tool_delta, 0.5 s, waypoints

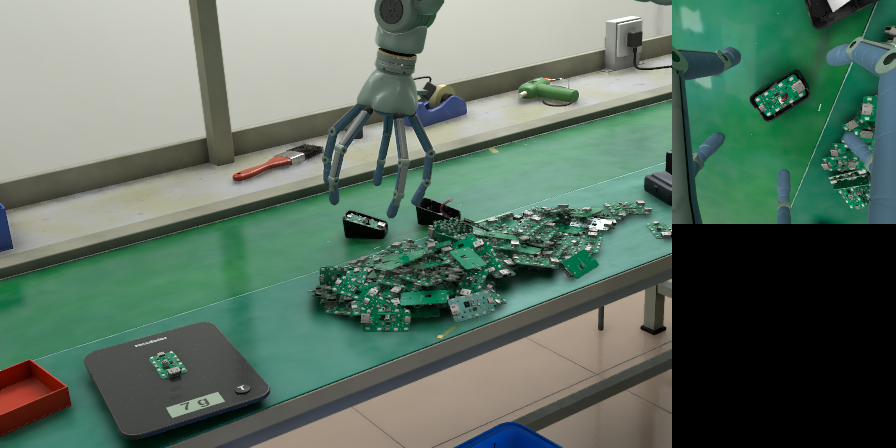R 17 475 1401, -25 97 0, -20 -5 -98, 136, tips 0 -74 192, 70 -23 192, 43 60 191, -43 60 191, -70 -23 192. Camera 549, -3 35 94, 100 8 0

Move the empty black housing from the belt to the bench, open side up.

R541479465470488476502t500499500i501500500m500501500r500501500l499500500
